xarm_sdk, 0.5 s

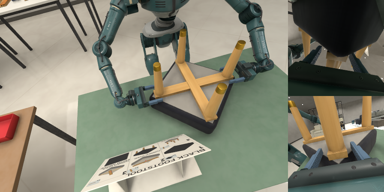R 486 -193 126, 1 100 0, 100 -1 1, 85. L 489 185 126, -2 -100 1, 100 -2 1, 85. Base. Camera 928 -276 752, -58 1 -81, 21 97 -14
right.set_servo_cartesian([485.8, -193.4, 125.6, 72.6, -89.5, -163.2])
right.set_gripper_position(658)
left.set_servo_cartesian([488.5, 185.4, 125.6, 38.7, 89.1, -52.3])
left.set_gripper_position(657)
base.move(0.0, 0.0, 0.0)

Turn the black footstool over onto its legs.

right.set_servo_cartesian([485.5, -186.4, 124.7, 77.5, -89.5, -168.2])
left.set_servo_cartesian([488.0, 178.4, 124.2, 40.6, 89.1, -50.3])
base.move(0.0, -0.1, 0.0)
